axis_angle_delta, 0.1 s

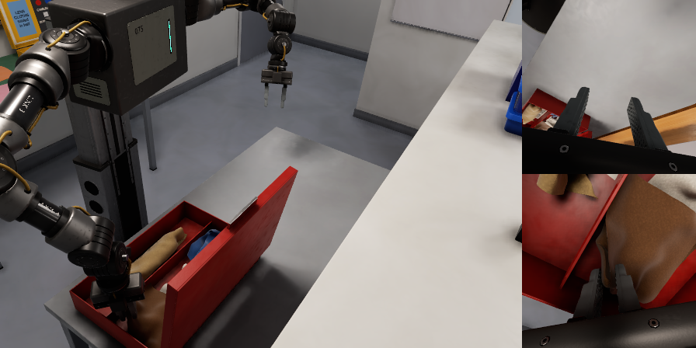R 340 -498 55, 8 6 -100, 81 57 10, 17. L 391 339 261, 13 -38 -91, 94 35 -1, 49. Base. Camera 802 -933 941, -26 76 -60, 93 37 7

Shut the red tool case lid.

right position: -0.4 -0.2 1.3; rotation: 0.58 -0.57 -0.58 0.9; gripper: 2.0
left position: 0.0 0.0 0.0
